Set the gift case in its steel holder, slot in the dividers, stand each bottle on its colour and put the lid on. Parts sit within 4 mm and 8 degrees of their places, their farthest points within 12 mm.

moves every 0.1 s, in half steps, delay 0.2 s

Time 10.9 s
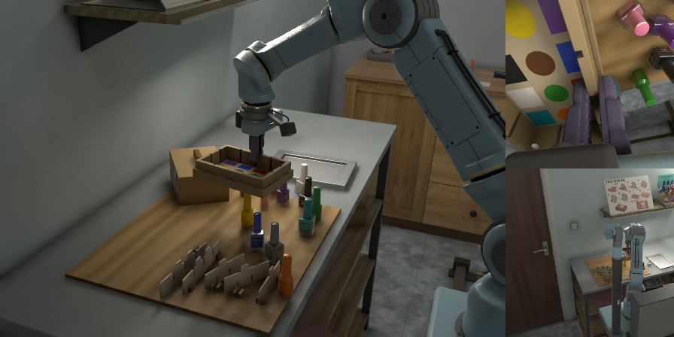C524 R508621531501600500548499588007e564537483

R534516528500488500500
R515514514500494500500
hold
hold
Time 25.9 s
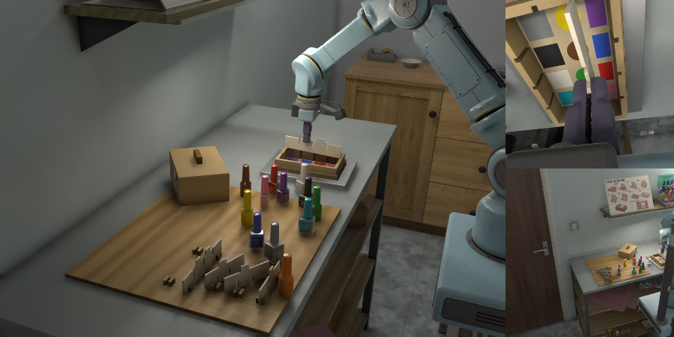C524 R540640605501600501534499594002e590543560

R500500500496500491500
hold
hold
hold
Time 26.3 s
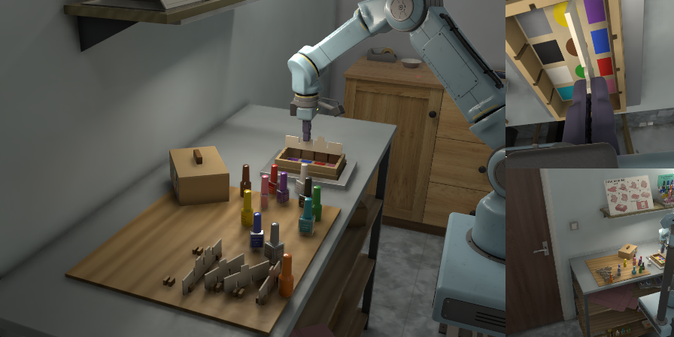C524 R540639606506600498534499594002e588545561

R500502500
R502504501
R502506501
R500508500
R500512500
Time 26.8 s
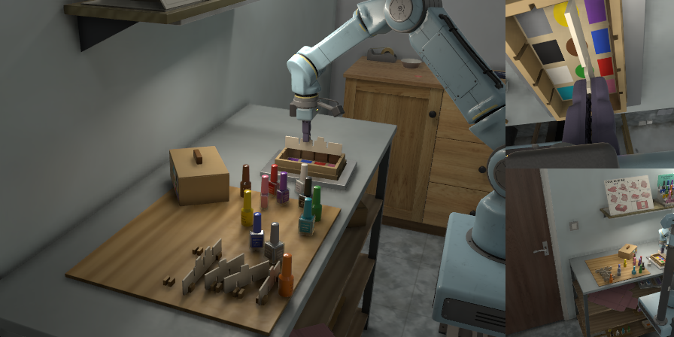C524 R541640606506600498534499594002e588545561

R500512500
R500510500
R500510500
R500512500
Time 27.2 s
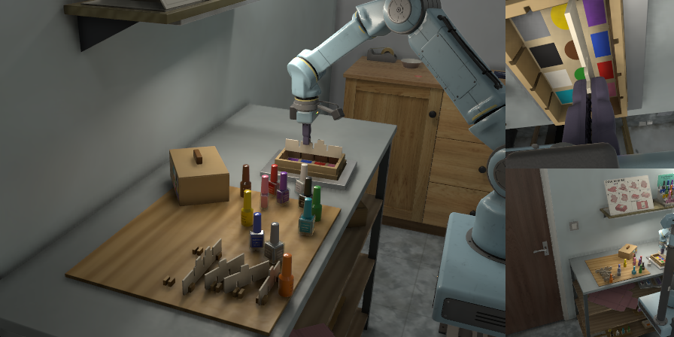C524 R540642606506600498534499594002e587546561

R500512500
R500510500
R500510500
R500510500
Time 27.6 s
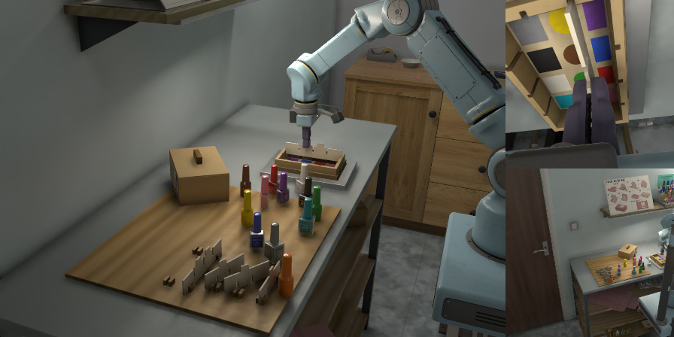C524 R540644606506600498534500594002e586547562

R500510500
R499510502
R499512502
R500512500
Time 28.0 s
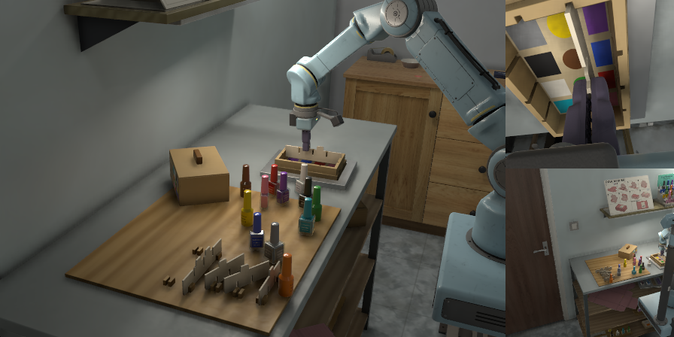C524 R540647606506600498534499594002e586549563

R501510498
R500508500
hold
hold
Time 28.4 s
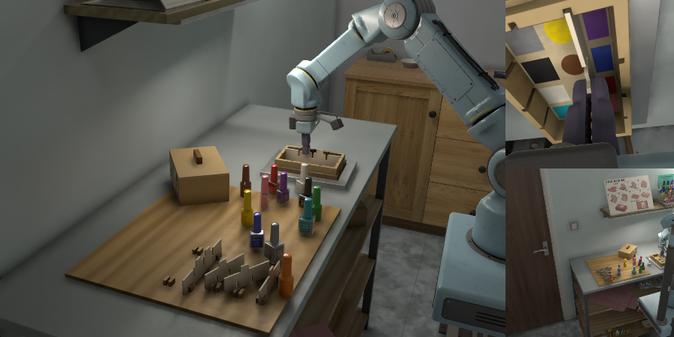C524 R540649606506600498534500594002e585550563

hold
R500502500501502498510
R500502500501502498503
R500500500500500500500
hold
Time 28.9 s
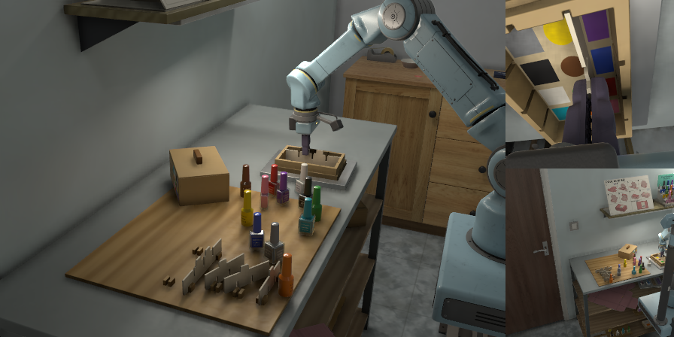C524 R540649606507600498535499594009e585550563

hold
hold
hold
hold
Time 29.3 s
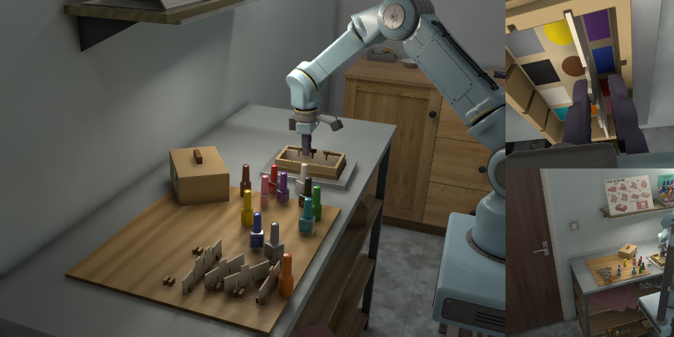C524 R540649606507600498535499594008e585550563

hold
hold
hold
hold
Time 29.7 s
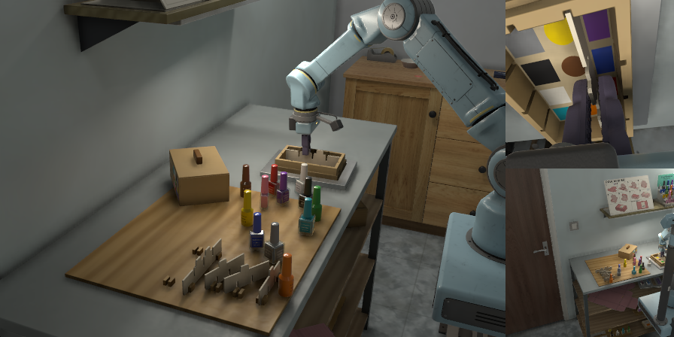C524 R540649606507600498535499594008e585550563

hold
hold
R501472498
R496442493
R483428464502506501500e513458466
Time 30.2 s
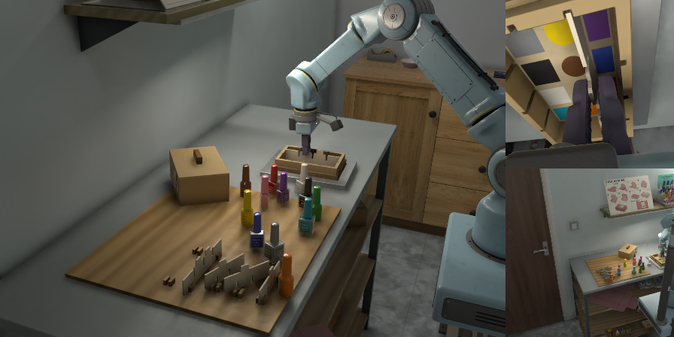C524 R540647606507600498535499594008e586549563

R469434433502512501500e503454451
R457450407502518501500
R450470395502526501505
R447486390500534500500
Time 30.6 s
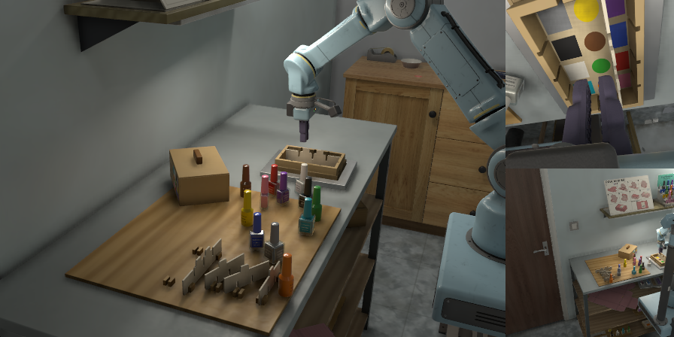C524 R535633593506600500542498591008e586539552

R449492391502538501500
R449496391501542502500
R449498393501546502500
R450502395502548501500
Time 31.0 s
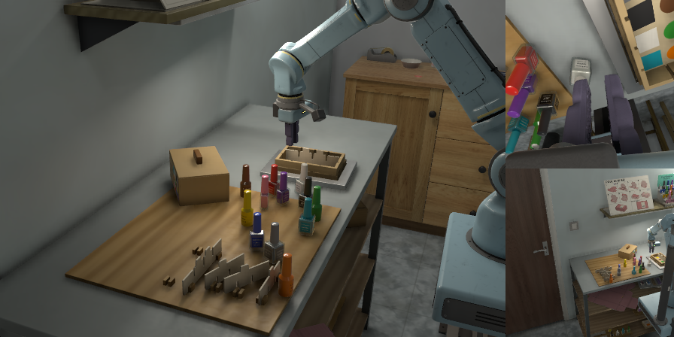C524 R525631572505600500562497578013e580535538

R450502395502550501500
R451500393502552501500
R452500396502552501500
R450502395502550501500
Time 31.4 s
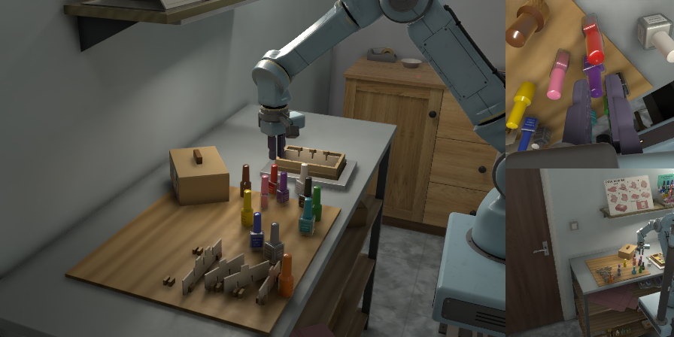C524 R513631546504600500589497546013e573534524

R451502393501550502500
R451500393501550502500
R450500395502550501500
R448502394500546500500
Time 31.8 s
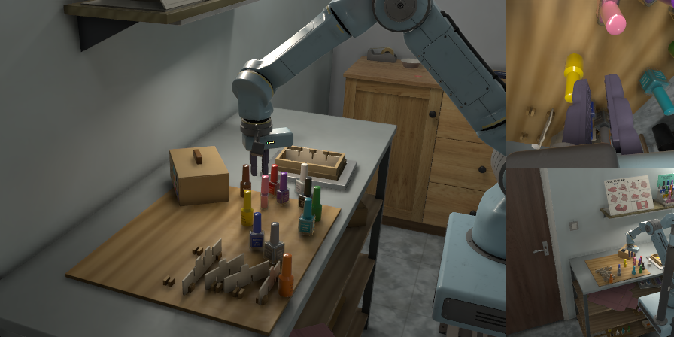C524 R504632527503600500599497515013e567536509

R449506391499542502500e473528441
R449510391501540502500
R449514391501534502500
R452524396499526502500
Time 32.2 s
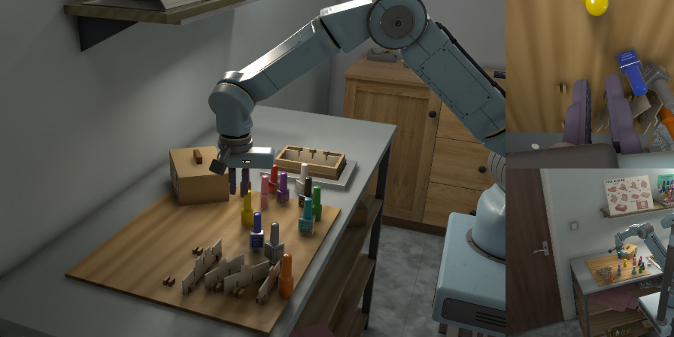C524 R491633501502600500597498477013e561542494

R457534409499520502500
R470542436499512502500
R484540467499506502500
R494524490
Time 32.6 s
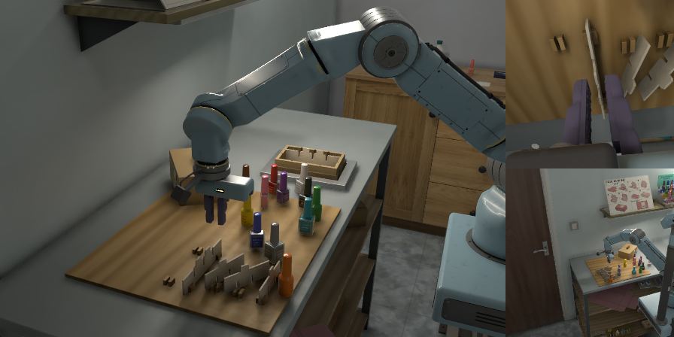C524 R482639481501600500593499462013e554552483

hold
hold
hold
R499512502
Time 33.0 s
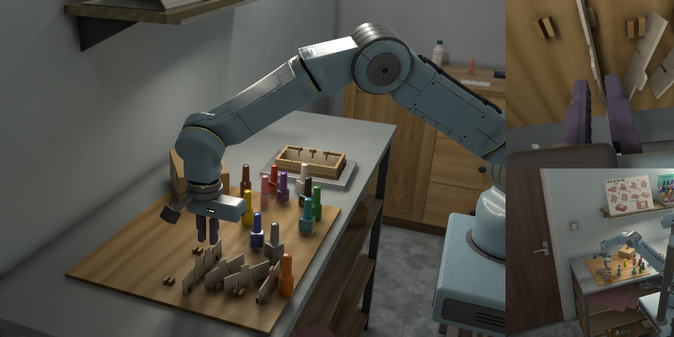C524 R481642480500600500592500461013e553554482

R499526502
R500534500
R502534499
R504526499
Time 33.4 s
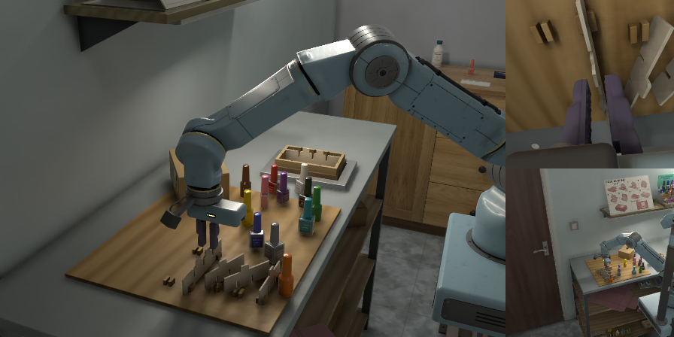C524 R481648480500600500592500461013e552556482

R504516499
hold
hold
R500500500500500500487
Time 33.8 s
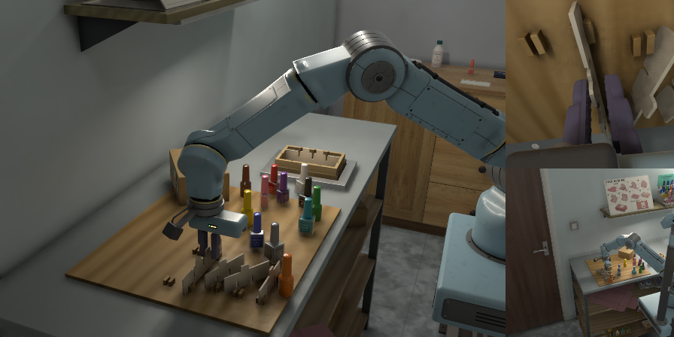C524 R482651480500600500592500461013e551558481

hold
hold
hold
hold
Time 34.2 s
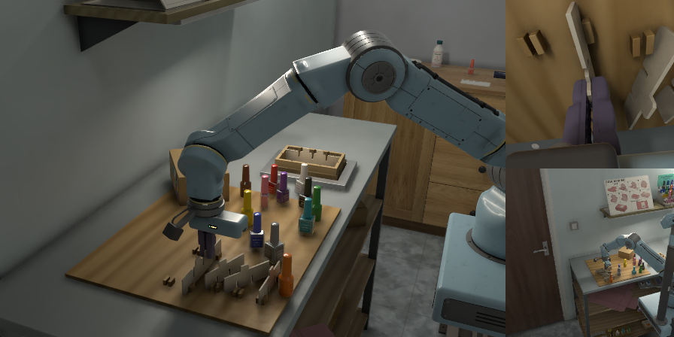C524 R482651480500600500592500461002e551558481

hold
R500472500
R501440504
R510412524500496500500
R522406550500492500500
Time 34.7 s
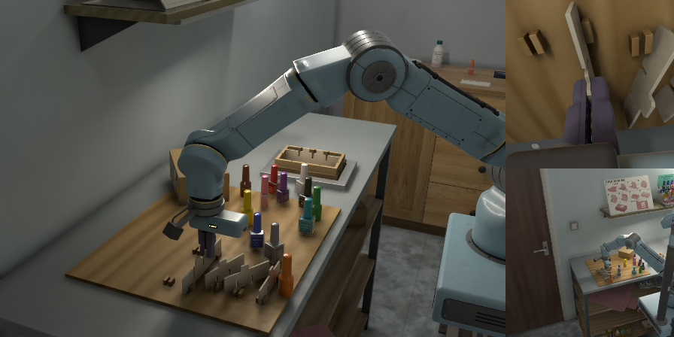C524 R482645480500600500592500461002e553554482

R536418578500484500500
R546442596500476500500
R548466604501468498500
R549480607501462498500
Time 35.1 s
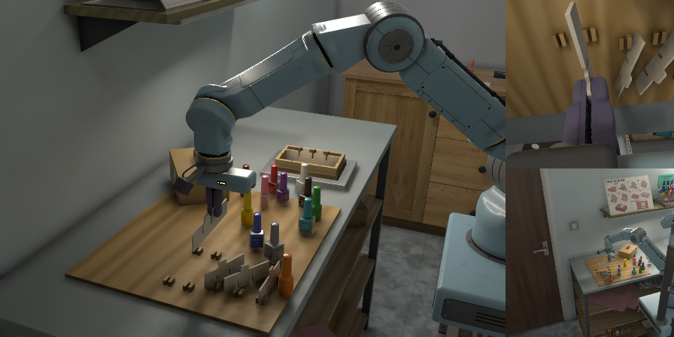C524 R489628495500600500596500472002e562541491

R549490607500456500500
R548496604500454500500
R548500604502452501500
R549500603500448500500
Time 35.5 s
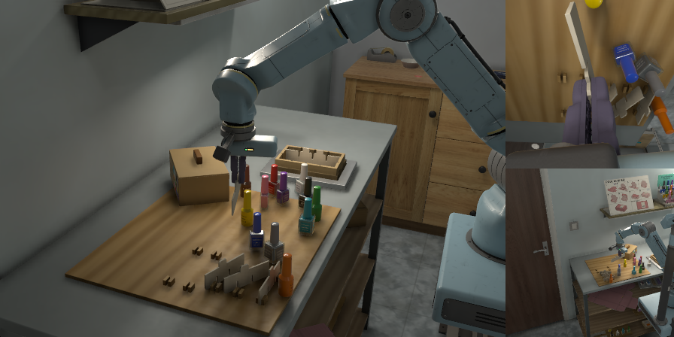C524 R499625515500600500600500500002e569534505

R549500603501446498500
R548500604501446498500e531490569
R547500600500448500500
R549500603500448500500
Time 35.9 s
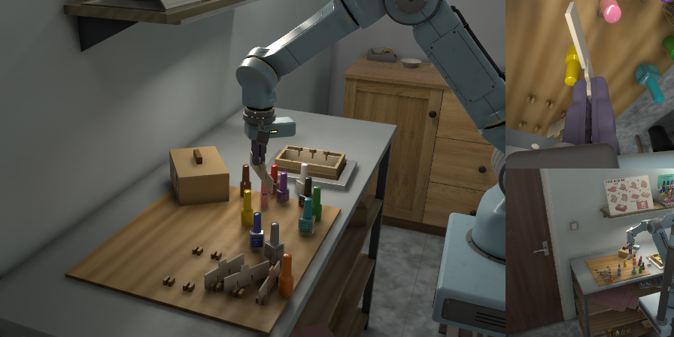C524 R511625540501600500591499542002e575531519

R549502603500448500500
R548502604500450500500
R549504607502452501500
R549506607502456501500
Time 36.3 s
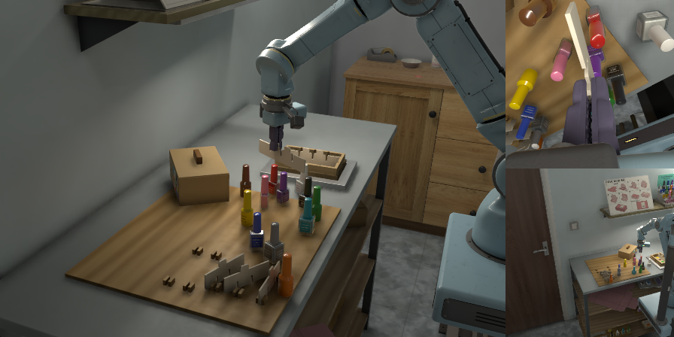C524 R520625559501600500571499570002e582531532

R549514607500460500500
R549522607500466500500
R546538598500474500500
R538550581500482500500
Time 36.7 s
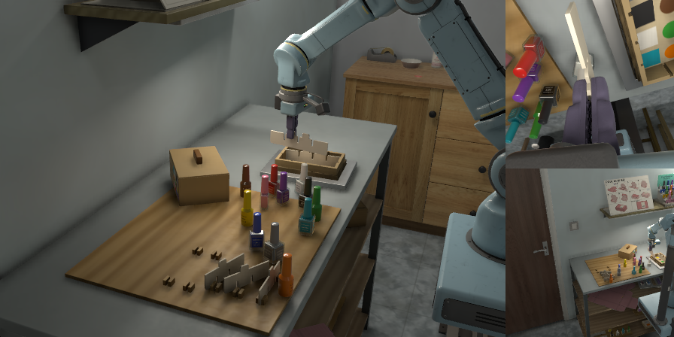C524 R532628585501600500543499590002e587534546

R525552553500490500500
R512546526502496501500
R504526507
hold
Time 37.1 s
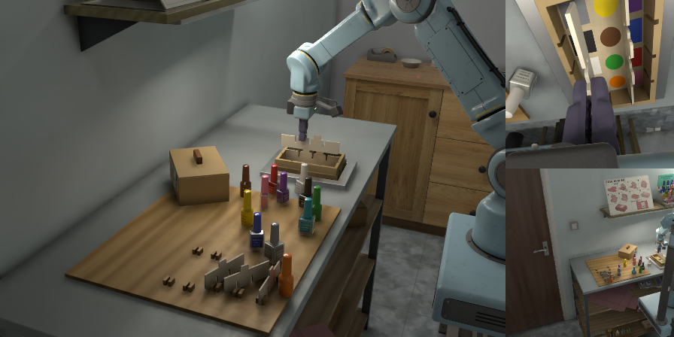C524 R537638597501600500535500594002e588541556

R500500500500500500500
hold
hold
R500502500
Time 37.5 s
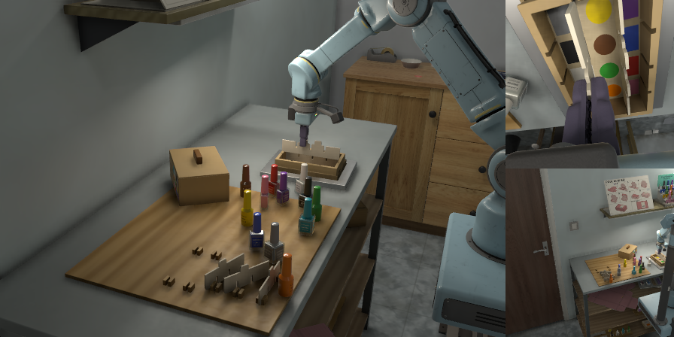C524 R537640598500600501535499594002e588541556

R499506502
R499508502500498500500
R499510502
R500512500
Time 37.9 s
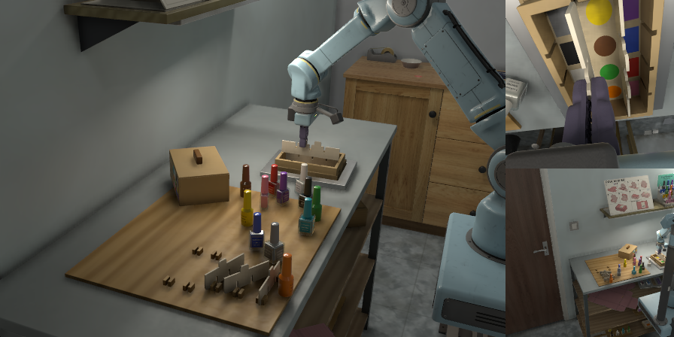C524 R537641598501600501535499594002e587542556

R500512500
R500510500
R500510500
R500510500
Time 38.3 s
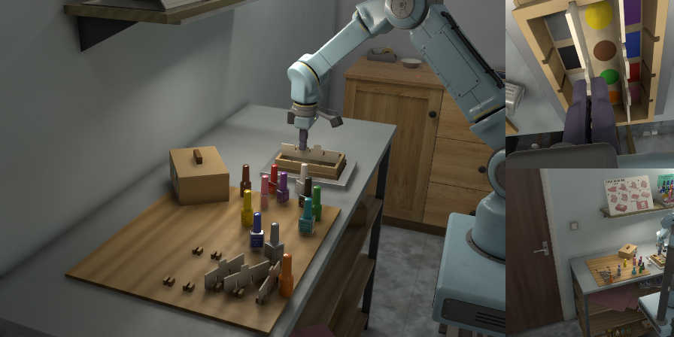C524 R537643598500600501534499594002e587543557

R500510500
R500510500
R500512500
R500512500
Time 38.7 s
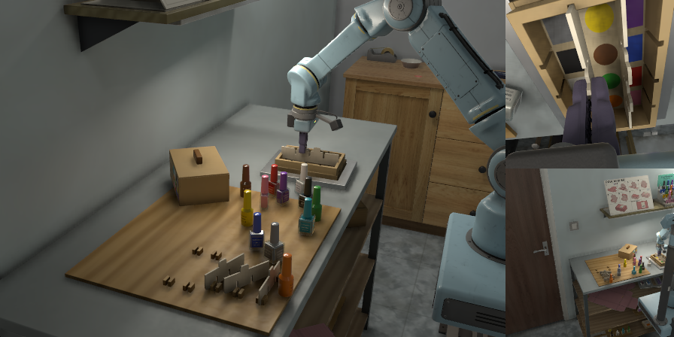C524 R537645598500600501534499594002e586544558

R500512500
R500510500
R500510500
R500510500
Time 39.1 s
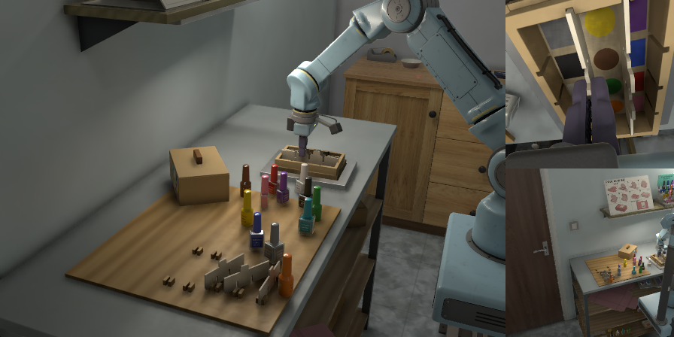C524 R537648598500600501534499594002e585545559

R500510500
R502506499
hold
R500502500
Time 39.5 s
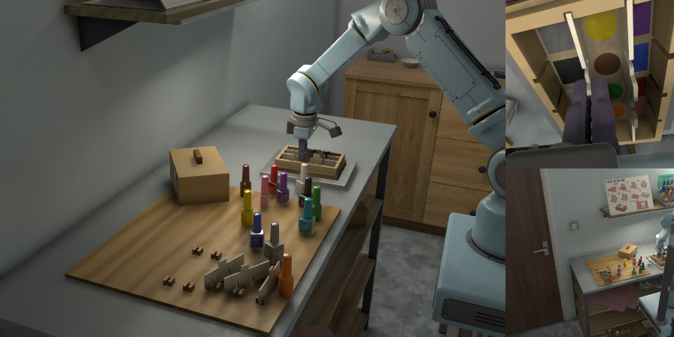C524 R537650598500600501534499594002e585546559

hold
R500502500500500500510
R500502500500500500503
hold
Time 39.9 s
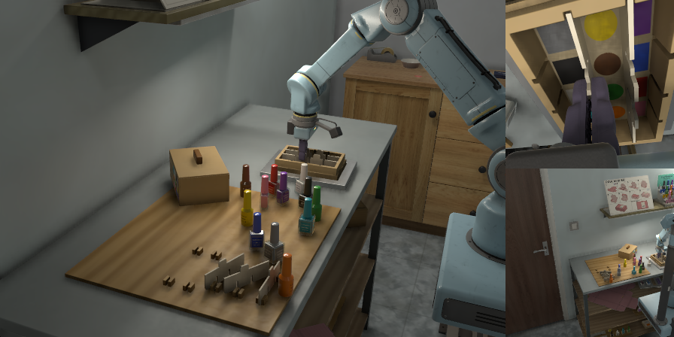C524 R537650598500600501534499594010e585546559

hold
hold
hold
hold
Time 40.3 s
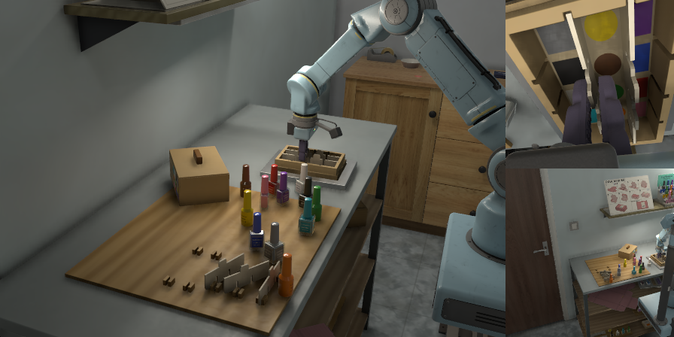C524 R537650598500600501534499594008e585546559

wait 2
R500472500
R498444493
R490428468500498500500
R477430440500494500500
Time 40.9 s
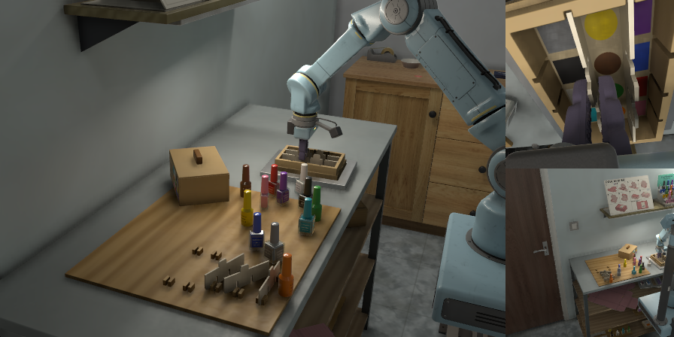C524 R537644598500600501534499594008e586543557

R468446412500488500500
R462466396499482498505
R458482387499476498500
R457492384500472500500
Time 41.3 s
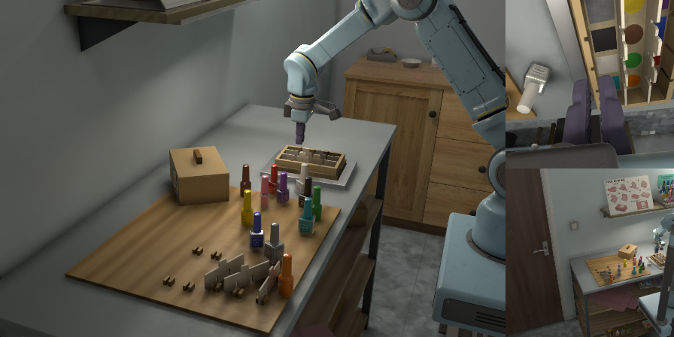C524 R532633584500600501528499596008e587534546

R459496385500468500500e488486459
R460500387500466500500
R460500389498464499500
R460500387498464499500
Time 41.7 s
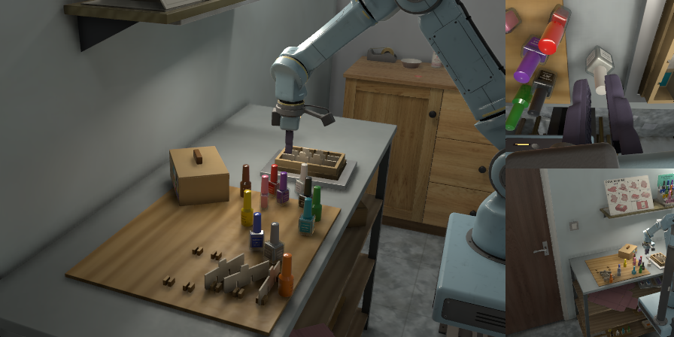C524 R522631556501600501503499600013e583531536

R460502389500462500500
R460502389500462500500
R460500387500462500500
R460500389500462500500
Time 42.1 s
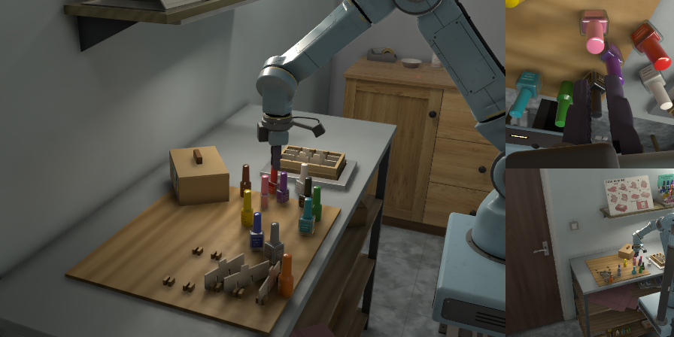C524 R514632532501600501475499597013e578532527

R460502389498464499500
R458502387498464499500
R460502387500466500500
R461504386499468502500
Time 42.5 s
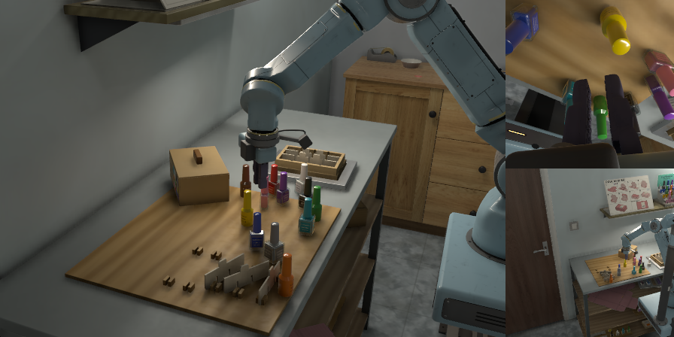C524 R506632511501600501452500588013e570535518

R458510387499472502500
R460516389500476500500
R463526394500482500500
R467534408500486500500
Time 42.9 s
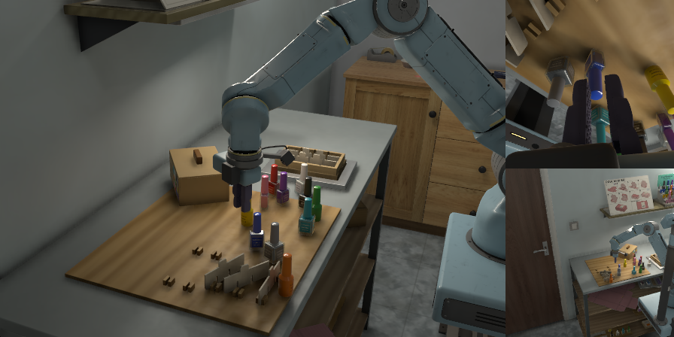C524 R496634484500600501432500573013e562541507

R478540438500492500500
R488538468
R495522488
R499508498
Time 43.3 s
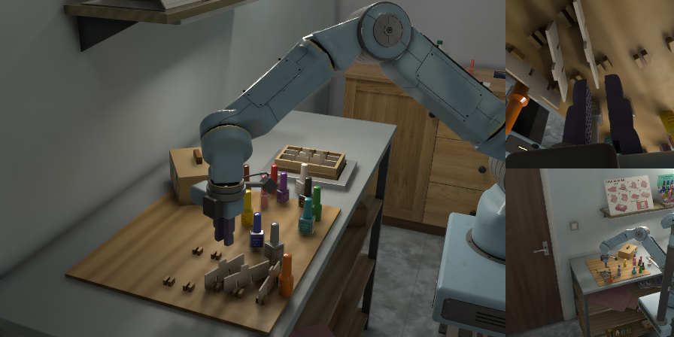C524 R491642469501600501427500568013e554550498

hold
hold
R500510500
R502524501
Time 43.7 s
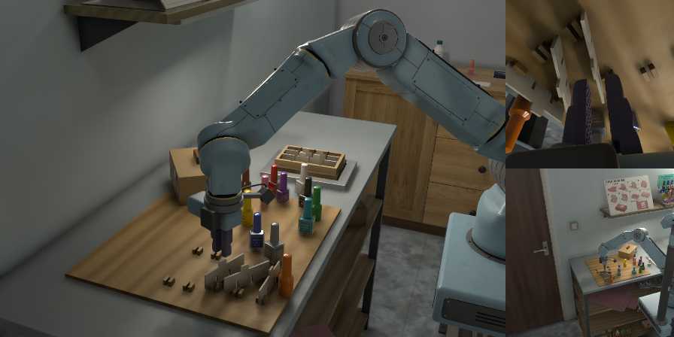C524 R491643469500600501427500568013e554550498

R500534500
R499534502
R498526501
R497516503
